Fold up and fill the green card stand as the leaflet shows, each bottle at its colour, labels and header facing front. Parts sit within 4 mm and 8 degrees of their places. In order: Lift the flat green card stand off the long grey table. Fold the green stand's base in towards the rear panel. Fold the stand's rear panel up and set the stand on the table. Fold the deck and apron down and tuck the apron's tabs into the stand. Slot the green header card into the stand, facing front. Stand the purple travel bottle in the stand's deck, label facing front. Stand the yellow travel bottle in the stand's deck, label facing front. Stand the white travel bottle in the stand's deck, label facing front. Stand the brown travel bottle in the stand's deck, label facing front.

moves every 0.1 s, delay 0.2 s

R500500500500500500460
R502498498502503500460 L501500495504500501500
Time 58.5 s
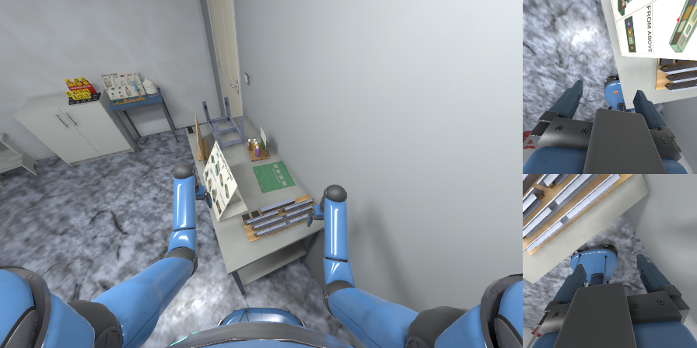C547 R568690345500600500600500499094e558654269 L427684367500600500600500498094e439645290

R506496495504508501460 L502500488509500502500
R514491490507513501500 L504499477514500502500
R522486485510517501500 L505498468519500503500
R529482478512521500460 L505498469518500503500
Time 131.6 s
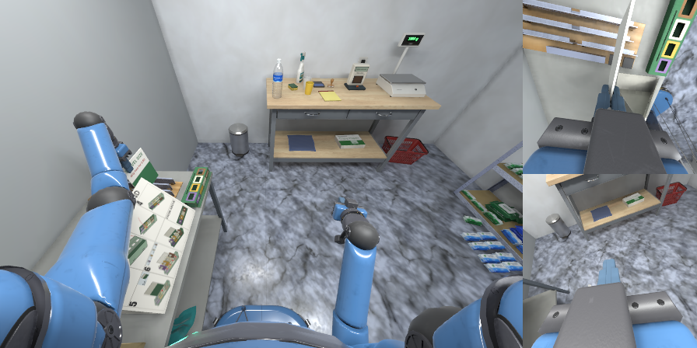C547 R579646349519553583597500477000e553657234 L361638384498600502600502492007e403600317

L557516520
L555522513499499500500
L545522505500499501500
L532518500
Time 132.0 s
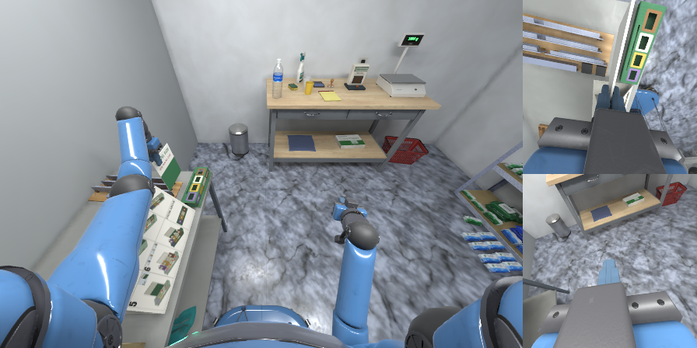C547 R579646349519553583597500477000e553657234 L386642396501600499600499494007e415599324

L516510498501500500500
hold
L499500499
hold
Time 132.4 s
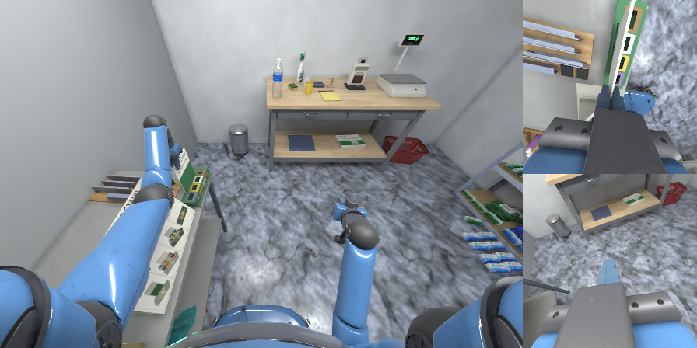C547 R579646349519553583597500477000e553657234 L401650397500600500600500495007e423608322

hold
hold
L499501501
L497502501
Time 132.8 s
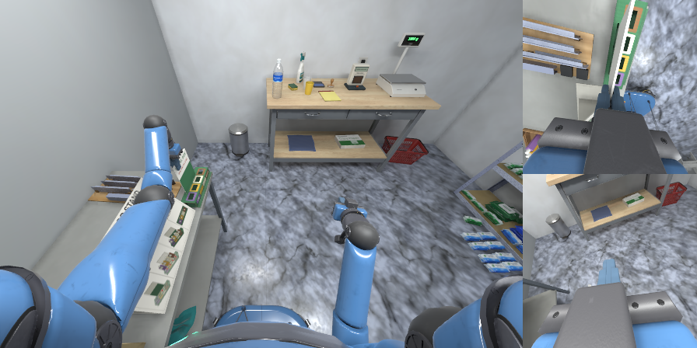C547 R579646349519553583597500477000e553657234 L401650397500600500600500495007e424608322

hold
L499501500
hold
hold
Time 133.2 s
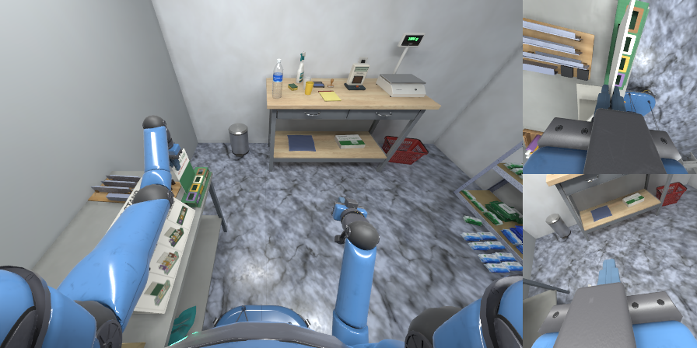C547 R579646349519553583597500477000e553657234 L400650398500600500600500495007e423607323

hold
L499501500
L499502501
L499503501
L500505501
L500507500
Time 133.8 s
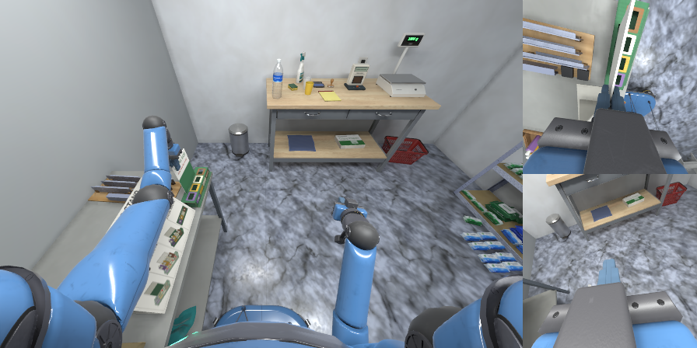C547 R579646349519553583597500477000e553657234 L400651398500600500600500495007e423607323

L499500500
L499498500
hold
hold
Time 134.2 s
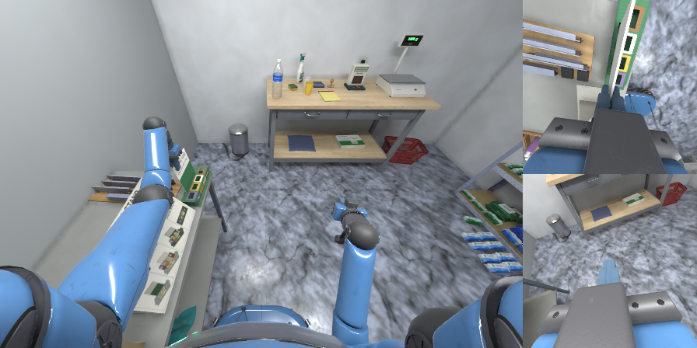C547 R579646349519553583597500477000e553657234 L400651398500600501600500495007e423607323

hold
hold
L500498500
L499496500
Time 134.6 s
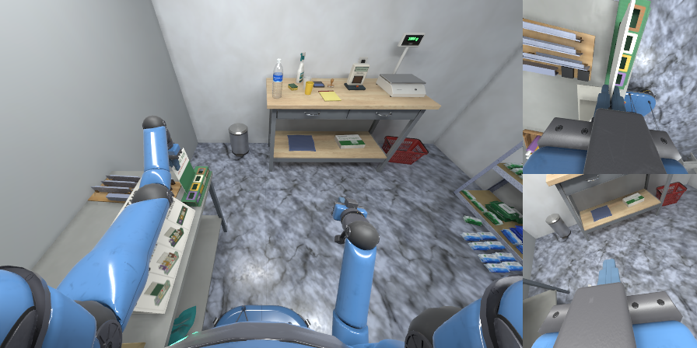C547 R579646349519553583597500477000e553657234 L400651398500600500600500495007e423607323

hold
hold
hold
hold
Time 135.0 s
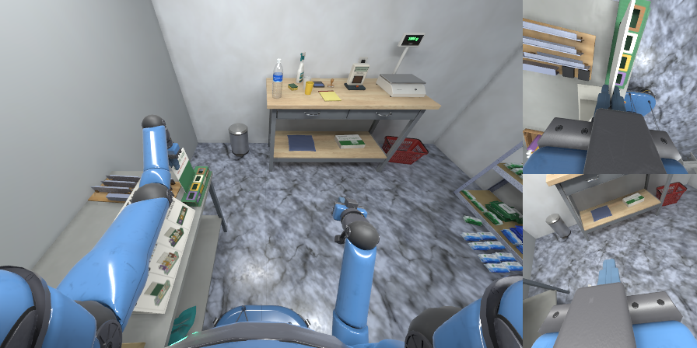C547 R579646349519553583597500477000e553657234 L399650398500600500600500495007e423606323

hold
L501500503
L501501505
L500501503
hold
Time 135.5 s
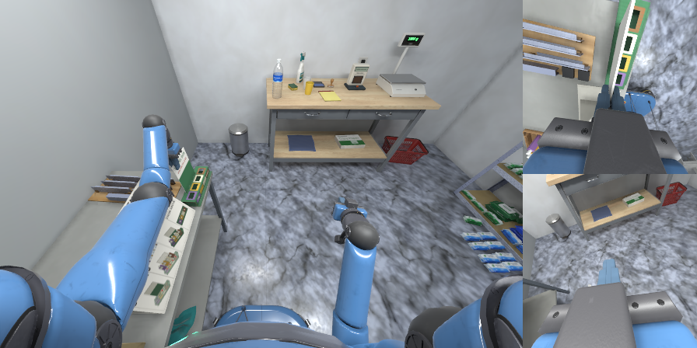C547 R579646349519553583597500477000e553657234 L400650399500600500600500495007e423606323

L500500500
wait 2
L500500500
L500501500
L499503500
L499504500
